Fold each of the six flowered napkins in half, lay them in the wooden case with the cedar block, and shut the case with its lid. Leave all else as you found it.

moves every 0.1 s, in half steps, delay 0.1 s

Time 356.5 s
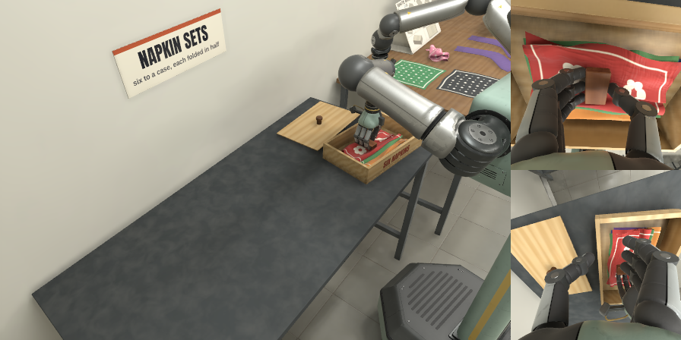C540 R609693587500600500562500421041t500489645i523547646m500547647r477547646e679600566 L596722546500600500579500562030t500526645i523478646m500478647r477477647e563617487

L501498498
hold
Li500507498r500507498
L501500498t500491498i500503499m500504499r500503499
L501502498t500500499i500496500m500497500r500497500
L500502497t500506500i500492500m500492500r500492500
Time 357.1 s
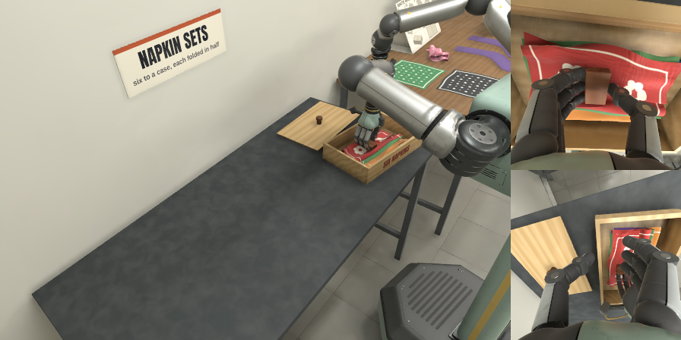C540 R609693587500600500562500421041t500489645i523547646m500547647r477547646e679600566 L596723546500600500579500562031t500526645i523477647m500477647r477477647e563618487

Lt500507500i500492500m500492500r500492500
Lt500507500
Lt500504500
Li500499500r500499500
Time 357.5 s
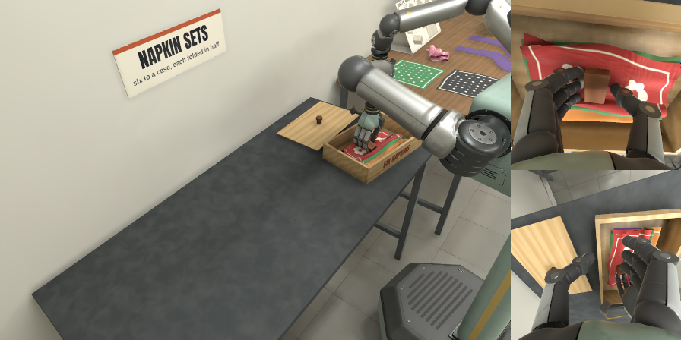C540 R609693587500600500562500421041t500489645i523547646m500547647r477547646e679600566 L596723546500600500579500562044t500531645i523470647m500470647r477470647e563618487

hold
hold
L501486498
L501472498
L501456498
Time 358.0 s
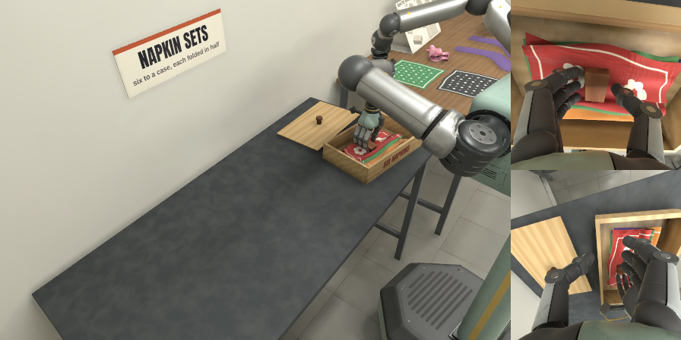C540 R609693587500600500562500421041t500489645i523547646m500547647r477547646e679600566 L596721546500600500579500562046t500533645i523469647m500469647r477469647e563618487

L501448496
L496442492500490500500
L490442486500480500500e495468479
L477444474500472500500e484470467
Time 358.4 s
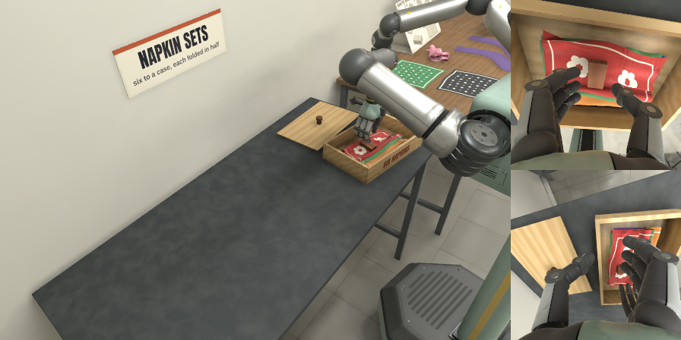C540 R609693587500600500562500421041t500489645i523547646m500547647r477547646e679600566 L595712546500600500577500564046t500533645i523469647m500469647r477469647e562612484

L466450462498468499500e472476456
L459458454498466499500e470478452
L460468453500466500500e477472450
L466480457500466500500e479480456
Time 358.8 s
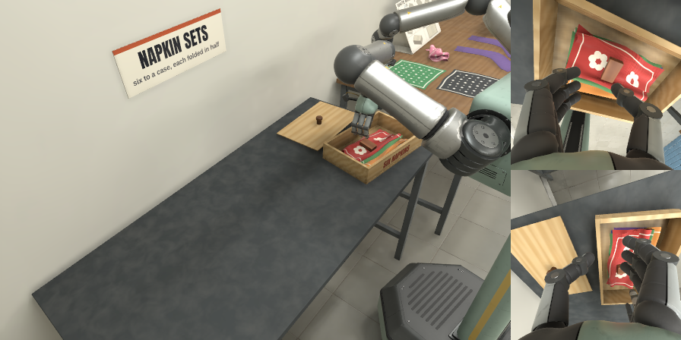C540 R609693587500600500562500421041t500489645i523547646m500547647r477547646e679600566 L587700537500600500557500582046t500533645i523469647m500469647r477469647e557605475

L472486463500466500500e479492463
L472490466498464499500
L472492466498464499500
L475492466500466500500
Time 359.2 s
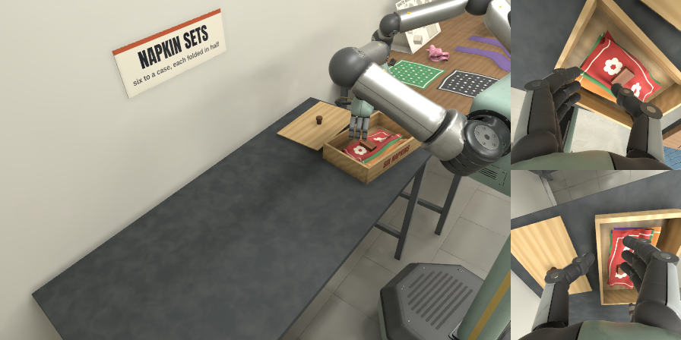C540 R609693587500600500562500421041t500489645i523547646m500547647r477547646e679600566 L581697530501600500534499594046t500533645i523469647m500469647r477469647e552602465

L475492466499466502500e487490466
L477492467500466500500e495482469
L478492468500466500500e493488468
L480494469500466500500
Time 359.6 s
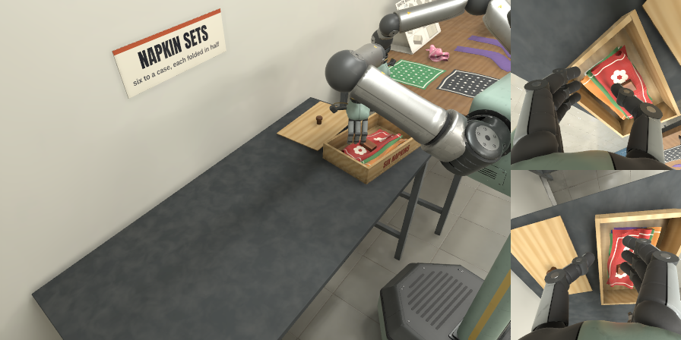C540 R608693587500600500562500421041t500489645i523547646m500547647r477547646e679600566 L576696523500600501511499599046t500533645i523469647m500469647r477469647e549601457

L479496471498468499500
L484498474498472499500
L489498478500476500500
L493498485499482502500
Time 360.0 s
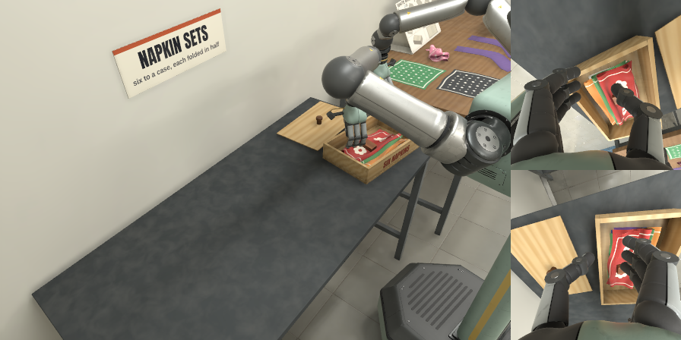C540 R608693587500600500562500421041t500489645i523547646m500547647r477547646e679600566 L571696517501600500485500599046t500533645i523469647m500469647r477469647e546601450

L495498489499488502500
L499498494500494500500
hold
hold
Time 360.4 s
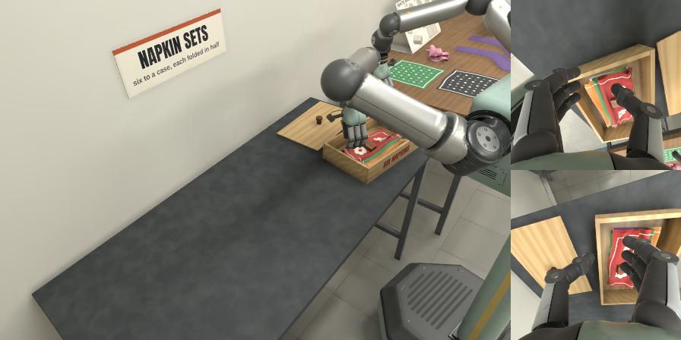C540 R608693587500600500562500421041t500489645i523547646m500547647r477547646e679600566 L570695515500600500478500597046t500533645i523469647m500469647r477469647e545602448

B501500501
B506501510
B517503527
B528506544
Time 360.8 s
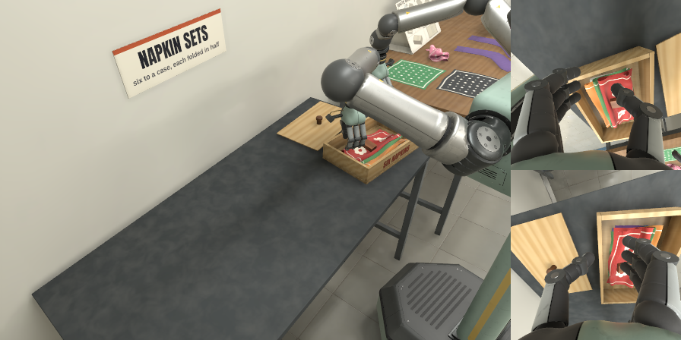C540 R605692586500600500564500423041t500489645i523547646m500547647r477547646e677600567 L568695514500600500476500597046t500533645i523469647m500469647r477469647e544602447

B536509556
B538510560
B535509557
B528507546
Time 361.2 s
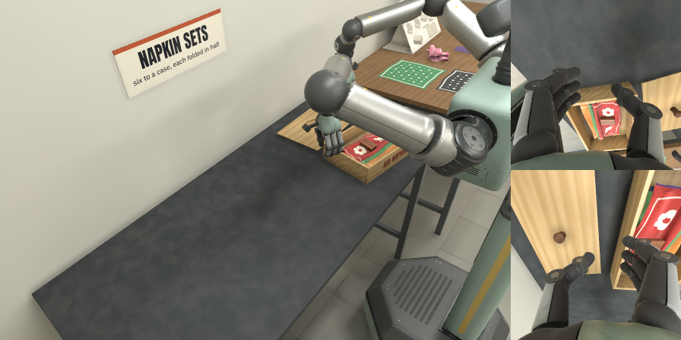C540 R569694583501600500575499434041t500489645i523547646m500547647r477547646e647600574 L544696505501600500460500592046t500533645i523469647m500469647r477469647e534602436

B517504529
L511494498
hold
hold
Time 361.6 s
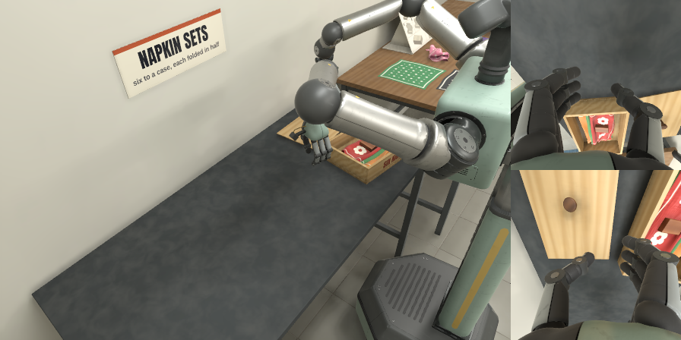C540 R555693578501600500580500440041t500489645i523547646m500547647r477547646e628599576 L536696498501600501453500588046t500533645i523469647m500469647r477469647e529602427

hold
hold
hold
hold
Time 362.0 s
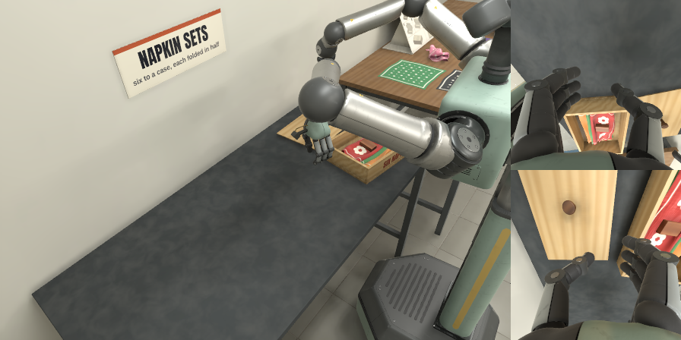C540 R556693578500600500580500440041t500489645i523547646m500547647r477547646e629600576 L536696499500600500453500589046t500533645i523469647m500469647r477469647e530602428

hold
hold
hold
R501504513t500480501i500484500m500484500r500484500
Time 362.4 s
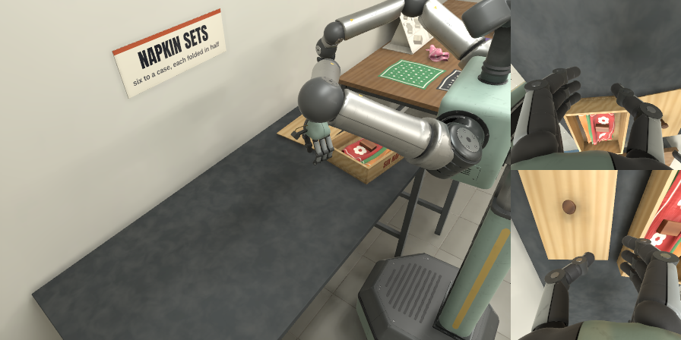C540 R556693578500600500580500440041t500489645i523547646m500547647r477547646e629600576 L537695499500600500454500589046t500533645i523469647m500469647r477469647e529602428

R499512529t500475500i500487500m500487500r500487500
R500522546
R500528556
R500536556e489542516
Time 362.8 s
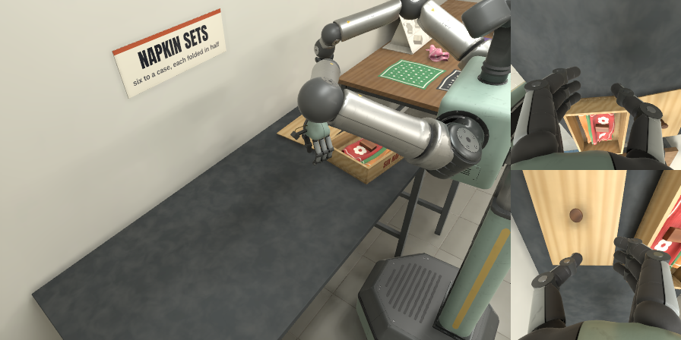C540 R555696586501600500580500440050t500468645i523535646m500535647r477535646e628602577 L536695499500600500454500589046t500533645i523469647m500469647r477469647e529602428

R499542550500502503500t500498500m500499500e487548518
R501548544
R499550536
R499556529e482552509
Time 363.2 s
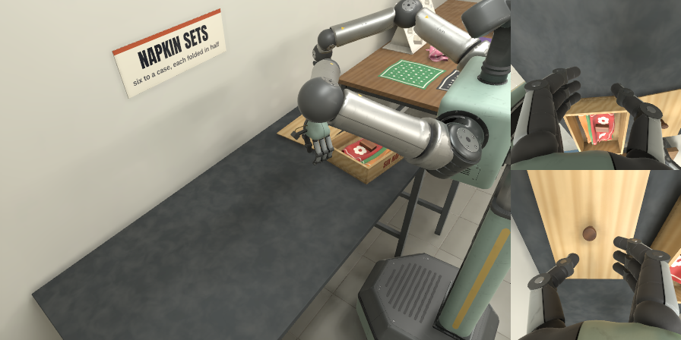C540 R555706596500600500579500439052t500464645i523534646m500534647r477534646e626610580 L537696499500600500454500589046t500533645i523469647m500469647r477469647e529602428

R500564522500500500500e482560509
R501568513
R500562503
R501548498e489548505
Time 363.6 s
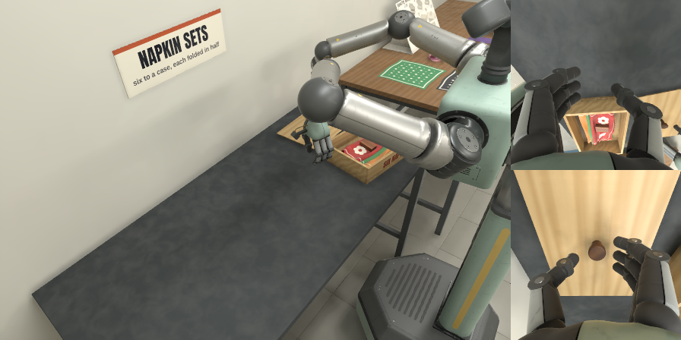C540 R554721601500600499579500439052t500464645i523534646m500534647r477534646e624621582 L537696499500600500454500589046t500533645i523469647m500469647r477469647e529602428

R502532497
R504516498
hold
hold
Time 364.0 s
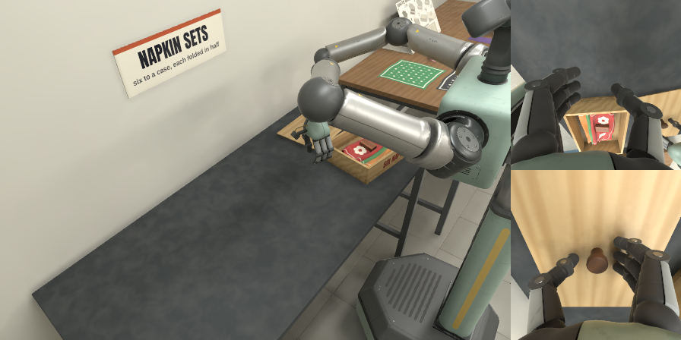C540 R554727600500600500579500439052t500464645i523534646m500534647r477534646e623627584 L537695499500600500454500589046t500533645i523469647m500469647r477469647e529602428

R503498500
Rt500502500i500498500m500498500r500498500
Rt500505500i500495500m500494500r500495500
Rt500508500i500492500m500491500r500492500
Rt500511500i500490500m500489500r500490500
Rt500512500i500489500m500489500r500489500
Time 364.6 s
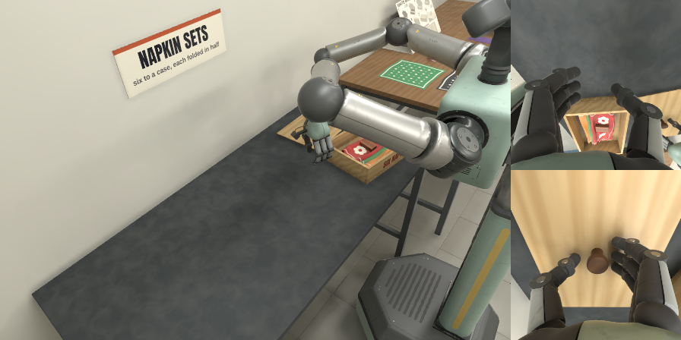C540 R554727601500600500579500439044t500468645i523530646m500530647r477530647e623627584 L537695499500600500454500589046t500533645i523469647m500469647r477469647e529602428

Rt500512500i500488500m500489500r500488500
Rt500503499i500499500m500498499r500499500
Rt500511496i500495498m500493498r500495498
Rt500518492i500492497m500489496r500492497
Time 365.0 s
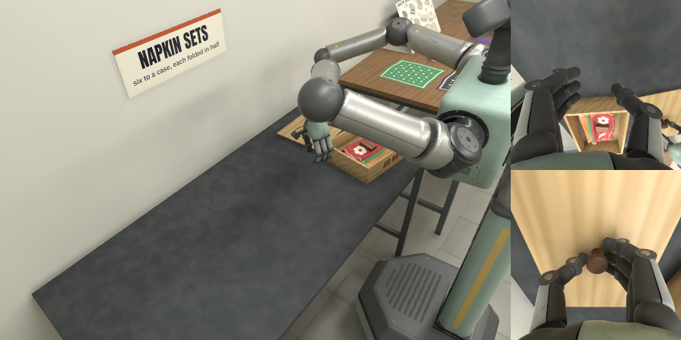C540 R554727601500600500579500439022t500480645i523519647m500520647r477519647e623627584 L537695499500600500454500589046t500533645i523469647m500469647r477469647e529602428

Rt500524488i500487495m500485494r500487495
Rt500520490m500485495
Rt500520491i500492498m500480494r500492498
Rm500479493
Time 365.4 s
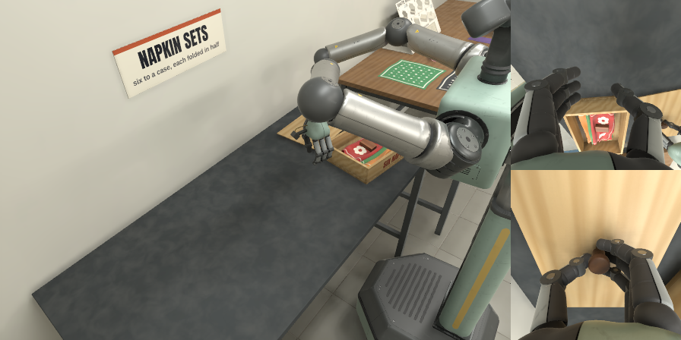C540 R554727601500600500579500439016t500487642i523510643m500520646r477510643e623627584 L536696499500600500454500589046t500533645i523469647m500469647r477469647e529602428

Rm500477492
Rt500517492
Rt500514494i500501501m500481495r500501501
R501494498t500512495i500502501m500482495r500502501
R501490498t500510496i500503502r500503502
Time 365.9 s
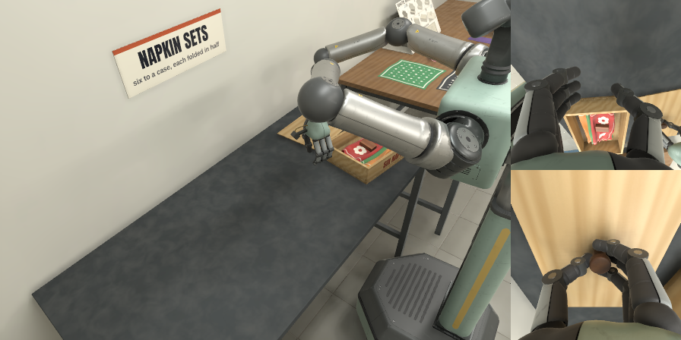C540 R554727601500600500579500439016t500488643i523505642m500522647r477505642e623627583 L537695499500600500454500589046t500533645i523469647m500469647r477469647e529602428

R501484498t500509496m500482495
R503480500t500507497i500502501m500484495r500502501
R503474500t500506498i500502501m500485496r500502501
R501468498t500504499i500503501r500503501
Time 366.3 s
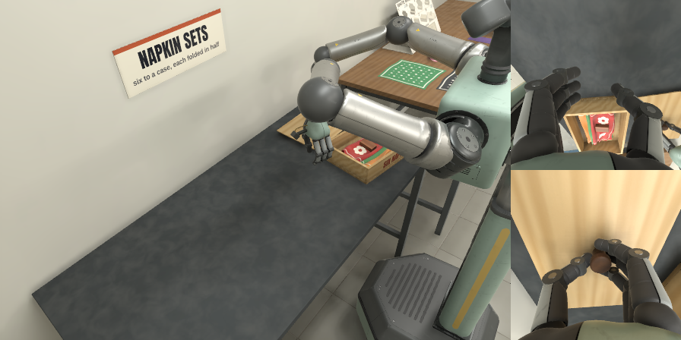C540 R554725601500600500579500439017t500487643i523507644m500522648r477507644e623626584 L536695499500600500454500589046t500533645i523469647m500469647r477469647e529602428

R502464497t500503499i500503501m500486496r500503501
R504460498t500503499i500503501m500487496r500503501
R504456498t500503499i500503501m500489497r500503501
R505454496t500503499
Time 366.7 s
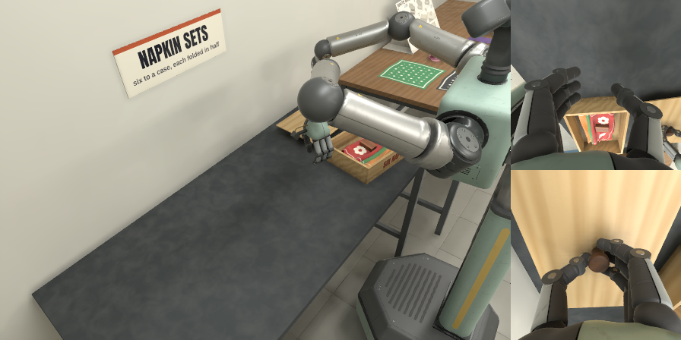C540 R554717601500600500579500439017t500484645i523511645m500520648r477511645e624622583 L537695499500600500454500589046t500533645i523469647m500469647r477469647e529602428

R505456496i500502501r500502501
R505456496m500491497
R507458493
R507464493t500504498
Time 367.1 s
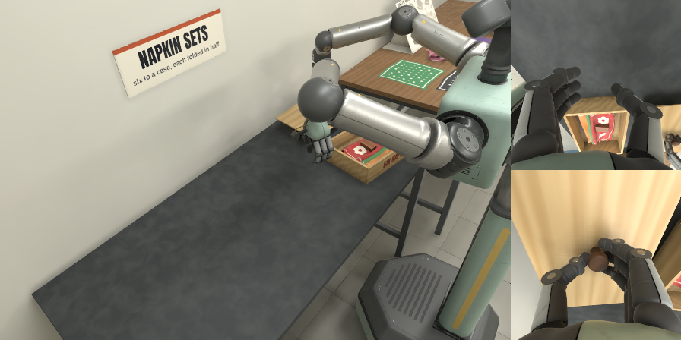C540 R555709600500600500579500439018t500483645i523512646m500519648r477513646e626617583 L537695499500600500454500589046t500533645i523469647m500469647r477469647e529602428

R506478495i500501500r500501500
Rm500492497
hold
R501498498t500506498i500499500m500491497r500499500
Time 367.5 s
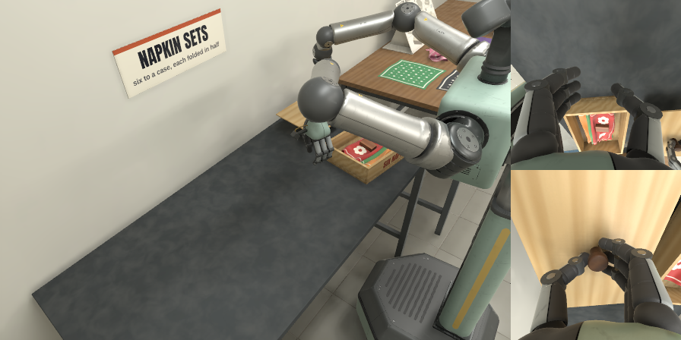C540 R555705599500600500579500439018t500483645i523513646m500518648r477513646e627615583 L537695499500600500454500589046t500533645i523469647m500469647r477469647e529602428

Rt500509497i500498500m500490497r500498500
R506490495498500496500i500498499r500498499
R509486491495500494500r500498499
R507484490493500493500t500507498r500499500
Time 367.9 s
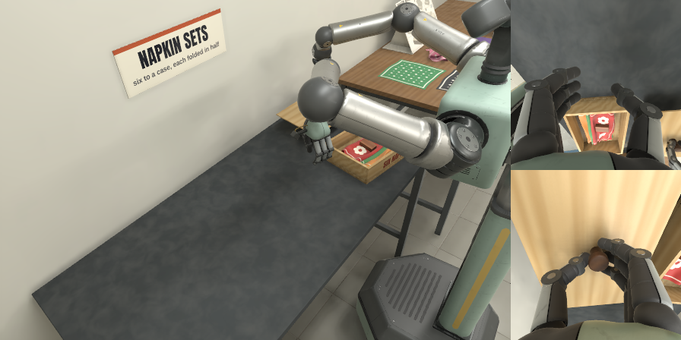C540 R556704599501600499579499439017t500484645i523512646m500519648r477512646e626615582 L537695499500600500454500589046t500533645i523469647m500469647r477469647e529602428

R510484490493500493500t500505498i500501500e479494478
R512486486493500495500i500501501m500490497r500501501e490488486
R518488481497502498500t500504498e501486496
R525492471498502499500i500501501m500491497r500501500e516488509
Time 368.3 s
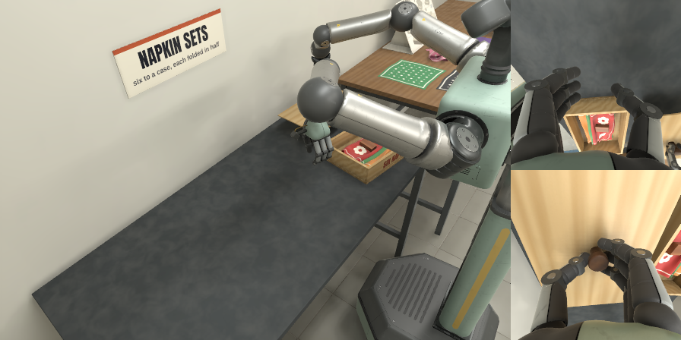C540 R557702597506600494579492439018t500483645i523512645m500519648r477512646e624613579 L536696499500600500454500589046t500533645i523469647m500469647r477469647e529602428

R536496462498502499500t500504499r500501500e529488518
R542496454500504500500m500492497e539490525
R547496447500504500500e541492526
R550496442500504500500t500505498e541482519
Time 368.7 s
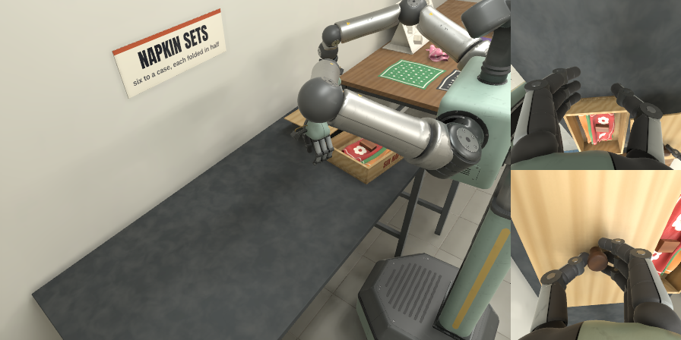C540 R565702588506600493577491437018t500482646i523513646m500518648r477513646e631609584 L537695499500600500454500589046t500533645i523469647m500469647r477469647e529602428

R552496439500504500500e540478513
R555496436500504500500r500501500e539488515
R555496436498506499500i500501500m500493498e535496517
R556496437498506499500e533498516
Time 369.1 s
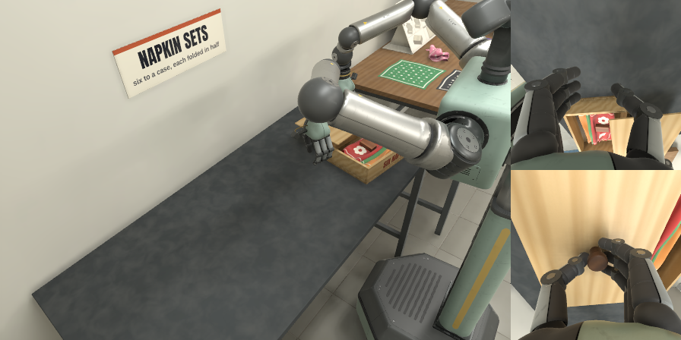C540 R576702574506600493575491435018t500482645i523513646m500518648r477513646e641606588 L537695499500600500454500589046t500533645i523469647m500469647r477469647e529602428

R553496437500504500500t500506498i500500499e528498512
R551496441500504500500i500499500m500492497r500499500e522502510
R550498442498504499500t500507498i500499500m500491497e517502507
R549498444498504499500e514500505
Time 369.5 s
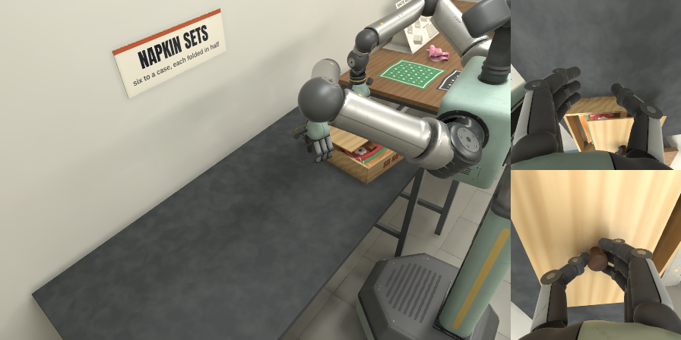C540 R587701561506600493573491432018t500482645i523513646m500518648r477513646e648605591 L537695499500600500454500589046t500533645i523469647m500469647r477469647e529602428

R543496449500504500500e509500504
R537496457500504500500t500506498e508500503
R532498461t500505498m500492497e504500501
R525502468t500504498i500501500r500501500
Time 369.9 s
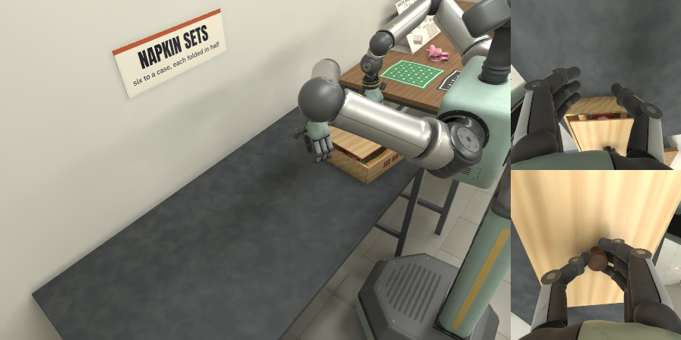C540 R596702551505600493571491430018t500483645i523512646m500518648r477513646e652605592 L537696499500600500454500589046t500533645i523469647m500469647r477469647e529602428

R519508477
R514510483t500504499m500493498
R511508488t500506498m500492498
R509504491t500508497i500499499m500491497r500499499
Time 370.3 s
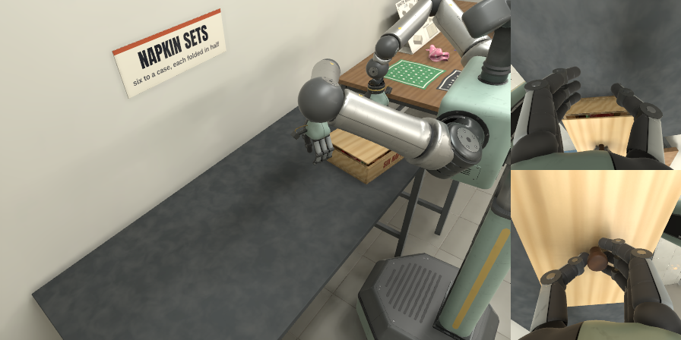C540 R599703546506600493571491430018t500482645i523513646m500518648r477513646e652606593 L537695499500600500454500589046t500533645i523469647m500469647r477469647e529602428

R506502495500502500500i500499500
Rr500499500
R501498498i500499500
hold
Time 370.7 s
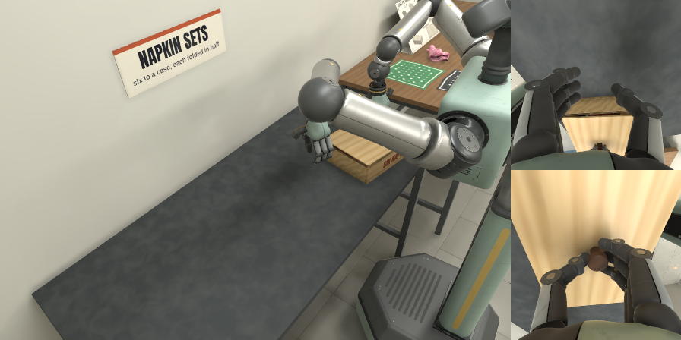C540 R600705545506600492570491429018t500483645i523512646m500518648r477512645e651607593 L537695499500600500454500589046t500533645i523469647m500469647r477469647e529602428

hold
Rt500507498
Rt500506498
R503498500498500499500
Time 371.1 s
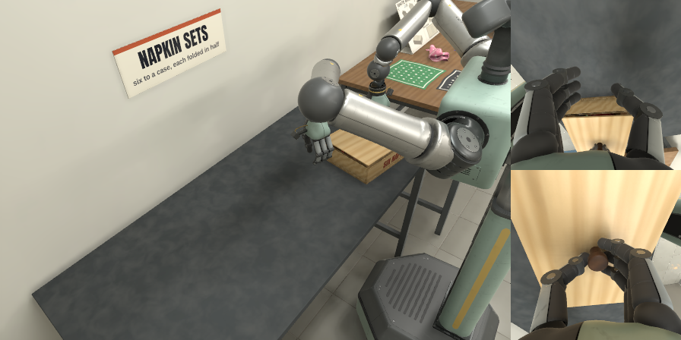C540 R600705545506600492570491429018t500483645i523512646m500518648r477512646e651607593 L537695499500600500454500589046t500533645i523469647m500469647r477469647e529602428

R503502500497498498500i500501500m500492497
R502506501t500505498r500501500
R500506500498500499500
R501504498
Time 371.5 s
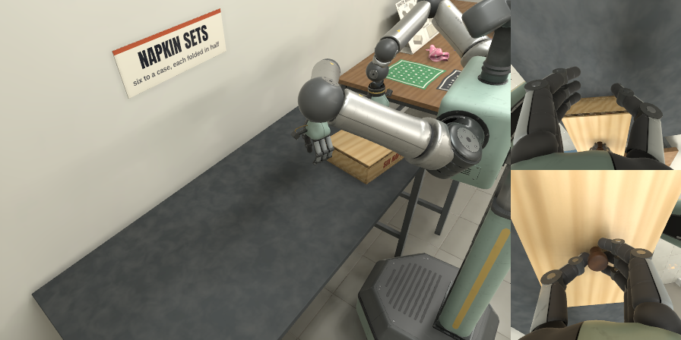C540 R600706546507599491571489430018t500483645i523512646m500518648r477513646e651608593 L537695499500600500454500589046t500533645i523469647m500469647r477469647e529602428

R502504497t500506498
R502502497t500507498i500499500m500491497r500499500
R503502500t500508497
R503502500
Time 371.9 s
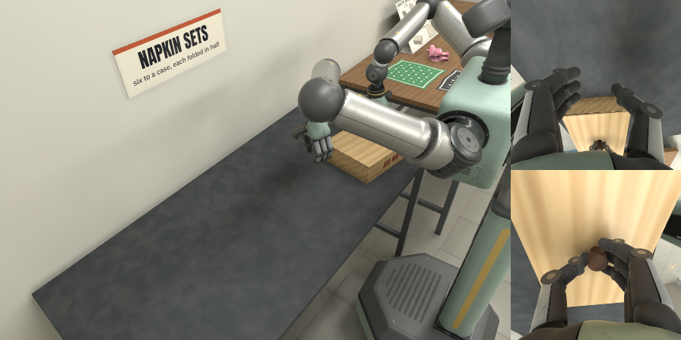C540 R600708545507599490571488430018t500483645i523512646m500518648r477513646e650609594 L537695499500600500454500589046t500533645i523469647m500469647r477469647e529602428

R501502498t500507498
R501500498
R501502498t500505498
Ri500501500m500492497r500501500
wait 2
Rt500506498m500491497r500499500
Rt500507498i500499500m500490497
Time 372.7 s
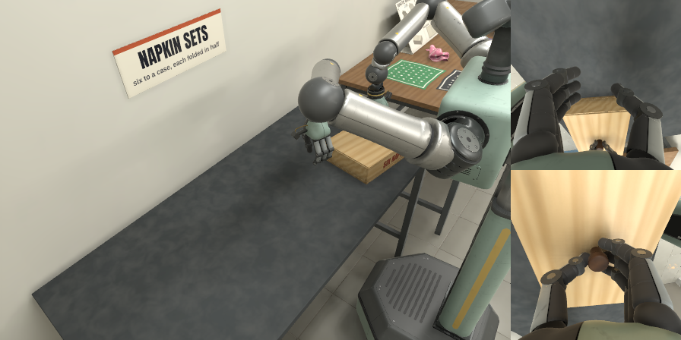C540 R600708546507599491571488430017t500484645i523513646m500519648r477513646e650610594 L537695499500600500454500589046t500533645i523469647m500469647r477469647e529602428

R501502498t500508497i500498499m500489497r500498499
R501504498
R502508497i500499500m500490497
R502510497t500506498m500489497
R504510498
R504510498
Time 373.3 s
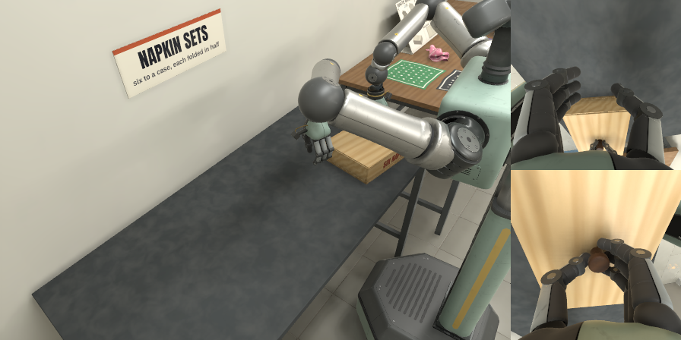C540 R600709545507599491571488430017t500485644i523511645m500519648r477511645e650610594 L537695499500600500454500589046t500533645i523469647m500469647r477469647e529602428

R504510498
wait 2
R504506498t500503499m500493498
R504502498t500499500m500499500
R504500498i500501500m500501500r500501500
Rt500499500
R504498498t500499500i500502500m500501500r500502500
R504496498t500499500i500502500m500501500r500502500
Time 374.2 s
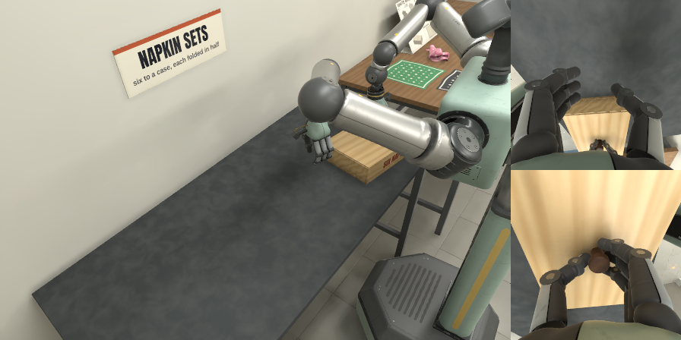C540 R600709546507599491571488430020t500484644i523512645m500521648r477512645e650610594 L537695499500600500454500589046t500533645i523469647m500469647r477469647e529602428

R503496500t500495500i500506500m500504499r500506500
R501494498t500490500i500511501m500506499r500511501
R501494498t500486501i500514501m500508499r500514502
R501494498t500486501i500514501m500509499r500514501
